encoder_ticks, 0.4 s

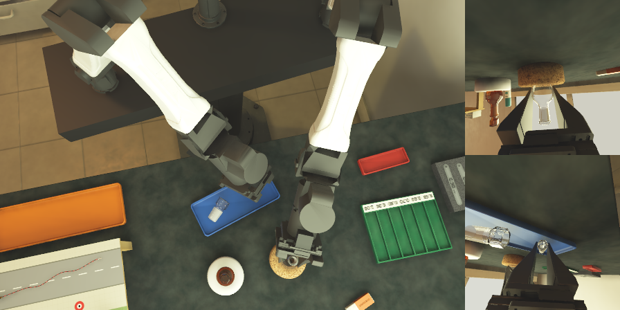R joints 36 24 119 1 89 -2, 410 -48 19, 47 36 -81, -62 79 -1, 19. L joints 30 48 86 -12 90 0, 593 -11 44, 74 -42 -53, 50 87 0, 38. Camera 535 -122 806, -26 8 -96, 30 95 0
2454,2321,3397,2065,3061,2022,19,2394,2590,3032,1909,3077,2051,38

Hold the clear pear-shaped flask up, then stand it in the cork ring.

2449,2307,3381,2112,3053,2041,17,2394,2590,3032,1908,3077,2051,36
